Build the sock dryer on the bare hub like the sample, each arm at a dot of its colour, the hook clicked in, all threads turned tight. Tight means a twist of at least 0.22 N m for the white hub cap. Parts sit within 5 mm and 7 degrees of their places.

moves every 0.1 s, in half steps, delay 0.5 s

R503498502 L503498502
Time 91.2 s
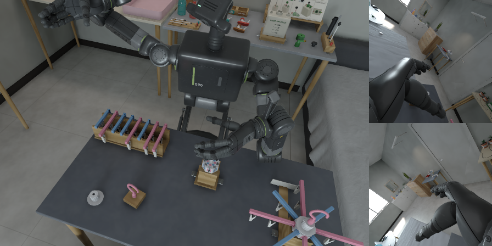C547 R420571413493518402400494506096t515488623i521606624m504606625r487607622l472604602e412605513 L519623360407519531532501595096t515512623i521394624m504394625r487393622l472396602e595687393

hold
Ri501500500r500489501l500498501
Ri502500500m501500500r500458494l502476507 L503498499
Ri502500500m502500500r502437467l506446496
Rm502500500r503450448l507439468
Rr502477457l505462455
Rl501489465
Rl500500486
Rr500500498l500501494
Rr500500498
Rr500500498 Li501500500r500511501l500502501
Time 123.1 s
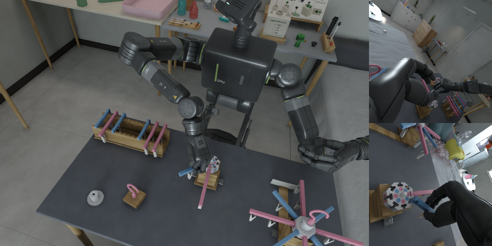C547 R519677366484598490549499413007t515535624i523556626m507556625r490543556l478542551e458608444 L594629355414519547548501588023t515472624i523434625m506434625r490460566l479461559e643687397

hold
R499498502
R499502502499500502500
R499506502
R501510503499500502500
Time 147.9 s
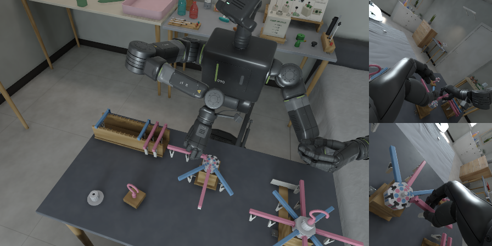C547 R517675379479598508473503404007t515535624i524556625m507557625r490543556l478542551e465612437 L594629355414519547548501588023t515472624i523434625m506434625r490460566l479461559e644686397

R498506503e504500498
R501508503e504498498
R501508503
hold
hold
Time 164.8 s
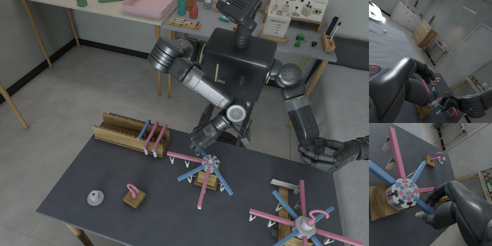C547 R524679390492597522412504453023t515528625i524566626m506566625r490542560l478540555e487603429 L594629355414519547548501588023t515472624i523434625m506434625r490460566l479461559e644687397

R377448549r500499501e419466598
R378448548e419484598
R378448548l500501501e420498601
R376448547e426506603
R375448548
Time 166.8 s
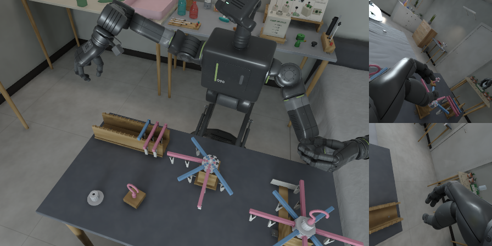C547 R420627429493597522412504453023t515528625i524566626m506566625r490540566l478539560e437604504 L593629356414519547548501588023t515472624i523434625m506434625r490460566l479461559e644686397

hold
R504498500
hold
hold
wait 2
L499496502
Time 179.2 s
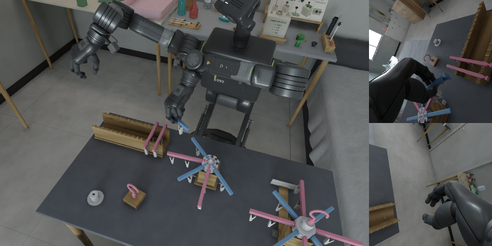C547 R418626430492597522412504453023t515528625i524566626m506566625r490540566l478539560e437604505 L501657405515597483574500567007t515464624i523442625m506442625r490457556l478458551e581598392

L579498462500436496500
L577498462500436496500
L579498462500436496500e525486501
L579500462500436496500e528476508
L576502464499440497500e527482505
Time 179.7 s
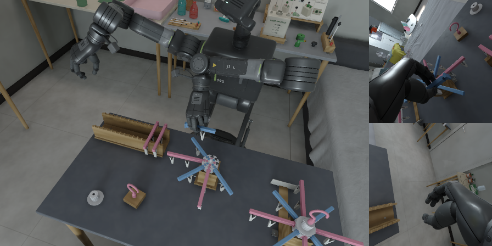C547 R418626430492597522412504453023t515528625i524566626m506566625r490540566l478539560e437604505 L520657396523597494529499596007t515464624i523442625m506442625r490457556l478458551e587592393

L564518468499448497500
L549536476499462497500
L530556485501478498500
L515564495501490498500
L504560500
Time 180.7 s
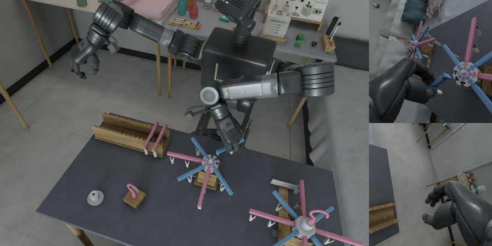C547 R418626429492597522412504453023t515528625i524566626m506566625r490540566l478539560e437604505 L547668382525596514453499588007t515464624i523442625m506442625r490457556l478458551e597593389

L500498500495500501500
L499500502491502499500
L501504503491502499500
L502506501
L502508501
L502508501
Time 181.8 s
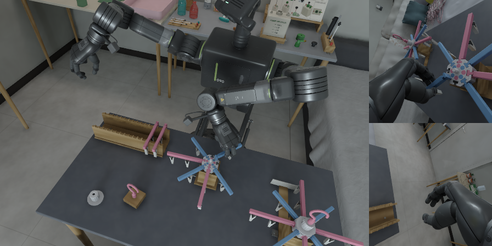C547 R418626429492597522412504453023t515528625i524566626m506566625r490540566l478539560e437604505 L547675382525596509454503589007t515464624i523442625m506442625r490457556l478458551e594597387

L502498501
L502502501
L502508501501500498500
L502512501
L502512501
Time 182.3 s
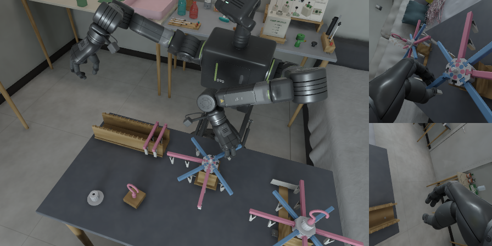C547 R418626429492597522412504453023t515528625i524566626m506566625r490540566l478539560e437604505 L547676383525596509454503589007t515464624i523442625m506442625r490457556l478458551e594597387

L503512499501500498500e496502500
L502496501500500500500e500500500
hold
hold
hold
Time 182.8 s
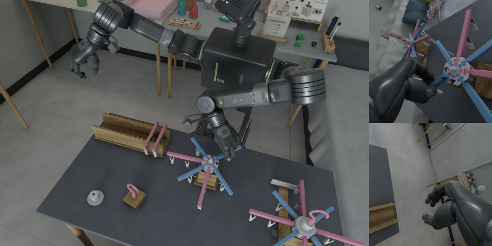C547 R418626429492597522412504453023t515528625i524566626m506566625r490540566l478539560e437604505 L547678383526596510454503589007t515464624i523442625m506442625r490457556l478458551e593598387

hold
hold
hold
L503504499501500498500
L503508499502500497500
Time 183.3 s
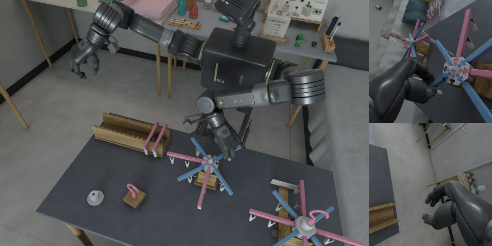C547 R418626429492597522412504453023t515528625i524566626m506566625r490540566l478539560e437604505 L547678383526596510454503589007t515464624i523442626m506442625r490457556l478458551e593598387

L502512501
L502510501502500497500
L502508501
L502504501
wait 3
Lt501490497i499506498m499505498
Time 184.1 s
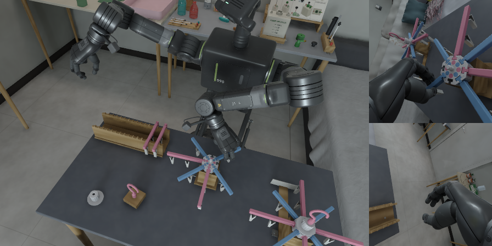C547 R418626429492597522412504453023t515528625i524566626m506566625r490540566l478539560e437604505 L547680383528595511454503588007t515464624i523442625m506442625r490457556l478458551e592600386

Lt500499500i500501500m500501500
Lt500501500i500499500m500499500
Lt500501500i500498500m500498500
Lt500501500i500498500m500498500
Lt500502500i500497500m500497500
Lt500506500i500494500m500494500r500501502l500501501
L503494502t501505500r500502506l501502505
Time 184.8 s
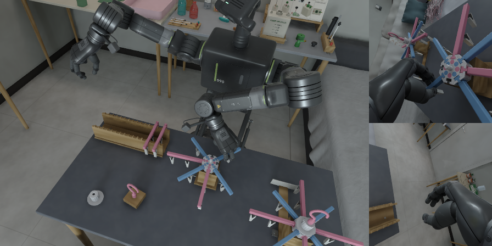C547 R418626429492597522412504453023t515528625i524566626m506566625r490540566l478539560e437604505 L547681383529595511454503589008t514465624i523442626m506442626r490457556l478458551e591600386

L503476502r500501504l500501503
L501454503500502500500r500503504l501501505
L490436505500512500500r500502504l501501504
L476432513500524500500
L458452524500540500500l500501502
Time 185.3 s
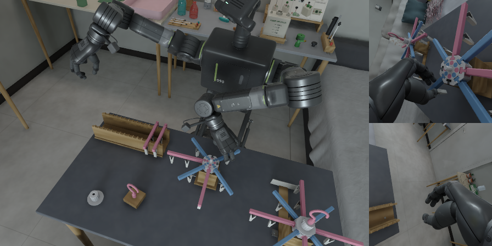C547 R418626429492597522412504453023t515528625i524566626m506566625r490540566l478539560e437604505 L547681383529595512454503589016t514468624i523438626m506437626r490457556l478458551e591600386

L444480534501552498500r500500502e469484521
L438498537503560499500r500499501l500500501e464494518
L436498536502562501500r500499501e469494516
L435498538502562501500
L437498539500564500500
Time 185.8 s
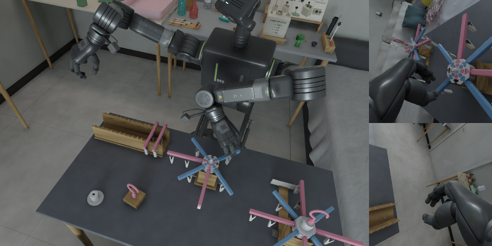C547 R418626429492597522412504453023t515528625i524566626m506566625r490540566l478539560e437604505 L545670384530595509460503592023t515472624i523434626m506434626r490461564l479461558e593595389

L437498539500562500500
L438498537502562501500
L436498536502562501500
L439500535502562501500e485504505
L438498537500562500500e484508504
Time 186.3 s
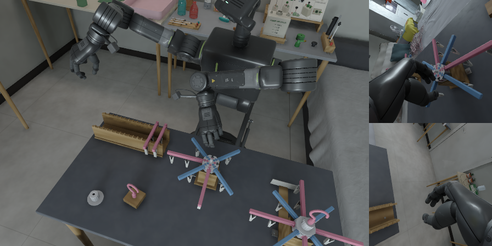C547 R418626429492597522412504453023t515528625i524566626m506566625r490540566l478539560e437604505 L530668391532595495508502600023t515472624i523434626m506434626r490460565l479461559e586593393

L438498537500562500500e486530489
L438498537500562500500e485548479
L439498535500562500500e487562471
L439498535500562500500e487568471
L439498535500564500500e485584470
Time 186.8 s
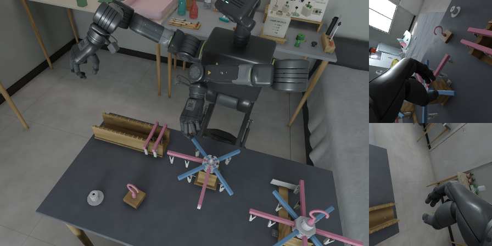C547 R418626429492597522412504453023t515528625i524566626m506566625r490540566l478539560e437604505 L513668400526595480558501582023t515472624i523434626m506434626r490460566l479461560e581594394

L439498535500564500500e484582476
L440496534499562502500e483556490
L440500534499560502500
L441500532499560502500
L450514528500552500500
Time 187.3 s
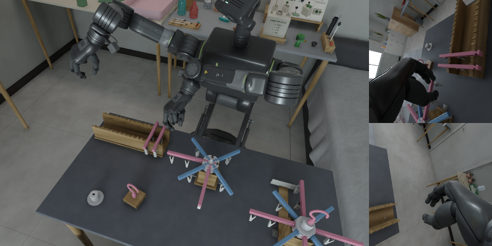C547 R418626429492597522412504453023t515528625i524566626m506566625r490540566l478539560e437604505 L497668408514594470591500542023t515472624i523434626m506434626r490460566l479461560e578605390

L463532522500540500500
L480552514500524500500
L493560508500512500500
L501558503
L502546501e498552496
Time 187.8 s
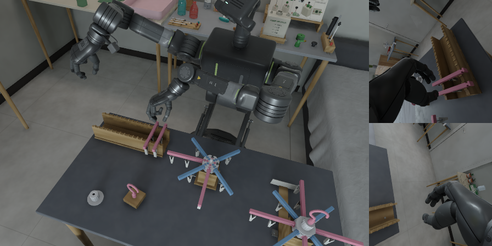C547 R418626429492597522412504453023t515528625i524566626m506566625r490540566l478539560e437604505 L481668417497594466600500490023t515472624i523434626m506434626r490460566l479461560e573618387

L504528500e499542497
hold
hold
hold
L502510501
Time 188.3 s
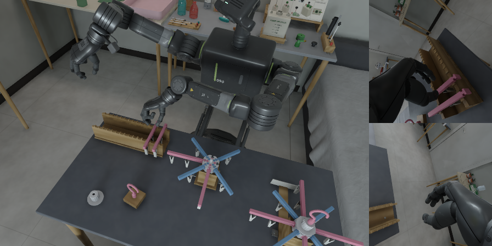C547 R418626429492597522412504453023t515528625i524566626m506566625r490540566l478539560e437604505 L475680420491594468596499471023t515472624i523434626m506434626r490460566l479461560e570627387

L502522504499498502500
L502528504
L504524505499498502500e496530502
L503514502e497526501
hold
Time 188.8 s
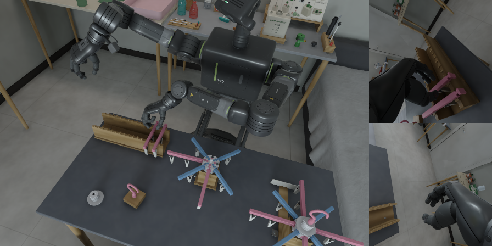C547 R418626429492597522412504453023t515528625i524566626m506566625r490540566l478539560e437603505 L475684420490594468596500471023t515472624i523434626m506434626r490460566l479461560e570632387

hold
hold
hold
Lt500495500i500506500m500506500
hold
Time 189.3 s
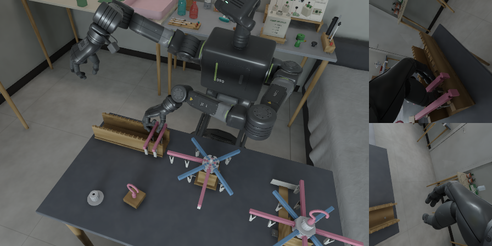C547 R418627429492597522412504453023t515528625i524566626m506566625r490540566l478539560e437604505 L475690420490594467596500472023t515472624i523434626m506434626r490460566l479461560e570638387

Lt500495500i500507499m500506499
Lt500495500i500507499m500506499
Lt500496500m500506500
Lt500499500i500501500m500501500
Lt501492497i499503498m500503498l500500499
Lt501484494i499507497m499506496r500500497l500500497
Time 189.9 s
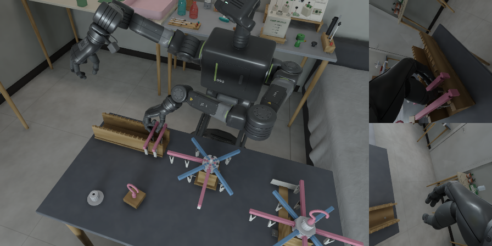C547 R418626429492597522412504453023t515528625i524566626m506566625r490540566l478539560e437604505 L475689420490594467596500472013t515468624i523439626m506439626r490460566l479461560e570638387

Lt502480492i498510496m499509495l501500497
Lr500500497
L502498501r500500497l501499498
L502494501m500509496l500500498
L502476501r500500497l500500498
L503450499r499500497l500500498
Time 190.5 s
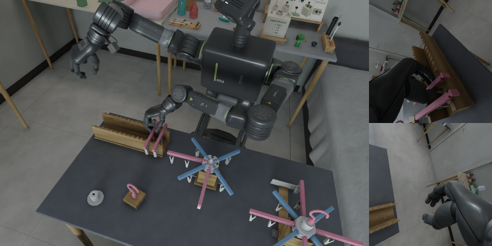C547 R418626429492597522412504453023t515528625i524566626m506566625r490540566l478539560e437604505 L475689420490594467596500472007t515464624i524442625m506442625r491460564l479461558e570638387

L503416499
L504390500500498500500r500499498l500499498e499432506
L509372496500496500500e504394512
L519374488498488499500e518374516
L546406470498472499500r499499499l500499499e538394507
L573448453498456499500e549428497
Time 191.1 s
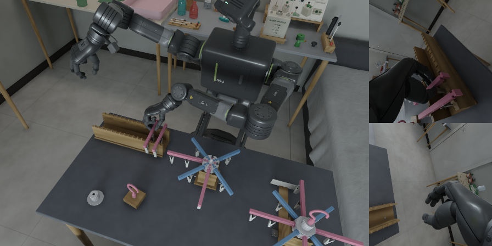C547 R418626429492597522412504453023t515528625i524566626m506566625r490540566l478539560e437604505 L475685420490594467596500472007t515464624i523442625m506442625r490460559l479460554e570636387

L591482438498444496500e558456486
L598494431498440496500t502482494r500499499e553464490
L600498432495438497500
L600500432495438497500
L600500432496436495500
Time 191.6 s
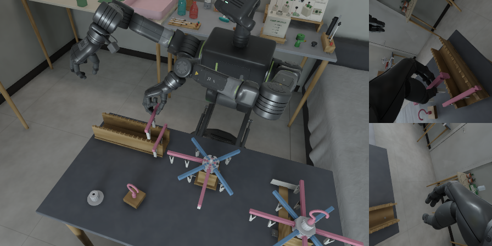C547 R418626430492597522412504453023t515528625i524566626m506566625r490540566l478539560e437603505 L479659417493594466598500480007t515464624i523442625m506442625r490459557l478459552e574613389

L598498431498438496500
L599498429496436495500e547482496
L602500428497438493500e546484497
L599500429499438495500e547490496
L601498430499438495500e548496494
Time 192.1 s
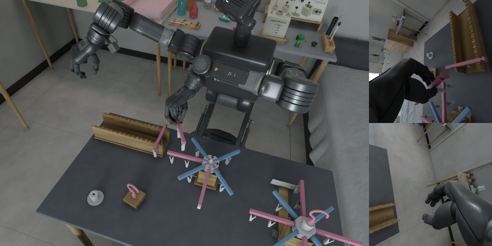C547 R418626430492597522412504453023t515528625i524566626m506566625r490540566l478539560e437603505 L503657401513593465596498529007t515464624i523442625m506442625r490458556l478459551e589604385

L597500432499440495500e544502494
L589504437499444495500e539506493
L571522449499456495500e529512492
L553542462499468497500e515504498
L531556479499482497500e501504498
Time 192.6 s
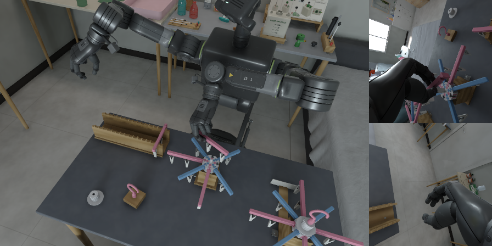C547 R418626429492597522412504453023t515528625i524566626m506566625r490540566l478539560e437604505 L527657384532592476568496573007t515464624i523442625m506442625r490458556l478459551e602601383

L516562493e490510497
L504558500
L502548501
L502528501
hold
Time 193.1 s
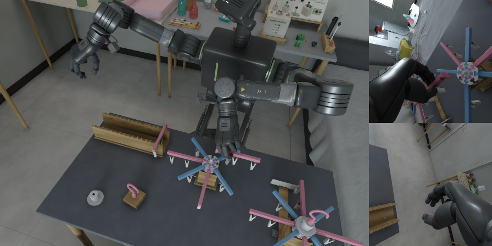C547 R418626429492597522412504453023t515528625i524566626m506566625r490540566l478539560e437604505 L547661370542590491532495595007t515464624i523442625m506442625r490458556l478459551e611602382

hold
hold
L508502507493500508500
L512508512488500512500
L511508509489500510500
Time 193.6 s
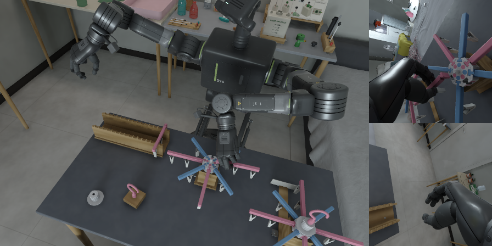C547 R418626429492597522412504453023t515528625i524566626m506566625r490540566l478539560e437604505 L548674369543590492528495596007t515464624i523442625m506442625r490458556l478459551e609606380

hold
L503504499
L502508501
L502510501
L502508501
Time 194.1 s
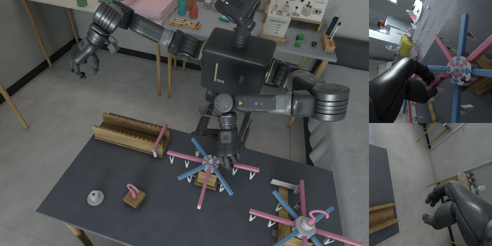C547 R418626429492597522412504453023t515528625i524566626m506566625r490540566l478539560e437604505 L549675370539591487529501596007t515464624i523442625m506442625r490458556l478459551e611606380

hold
hold
hold
hold
L502504501
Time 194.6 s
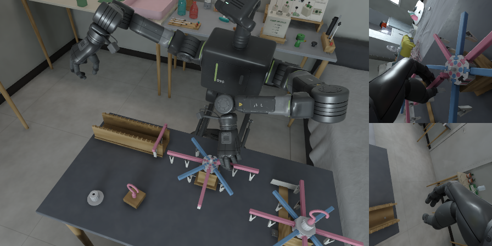C547 R418626429492597522412504453023t515528625i524566626m506566625r490540566l478539560e437604505 L549677370538592486529502596007t515464624i523442625m506442625r490458556l478459551e611607380

L502508501498500499500
L503512502
L503510502
L502510501499500497500
L502510501
L502512501
L502510501m499510495r500499499
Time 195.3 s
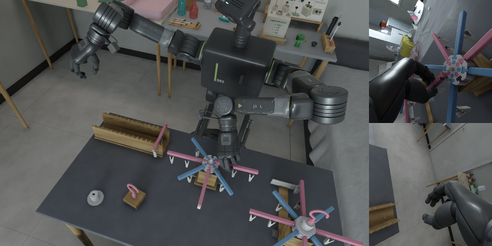C547 R418626429492597522412504453023t515528625i524566626m506566625r490540566l478539560e437604505 L549678370538591486529502596007t515464624i523442625m506442625r490458556l478459551e610608379

L502506501
hold
hold
Lt502483494i499509497
L502498501498500499500t501492498i500504499m500505498
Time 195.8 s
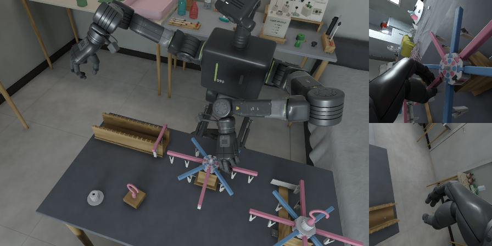C547 R418626429492597522412504453023t515528625i524566626m506566625r490540566l478539560e437604505 L549681370540591486529503596007t515464624i523442625m506442625r490458556l478459551e608610379

Lt500501500i499500500m500499500e493492503
Li499499500
Lt500501500i500498500m500498500
Lt500501500i500498500m500498500
Lt500503500i500497500m500497500
Lt500506500i500495500m500495500r500501502l500501503
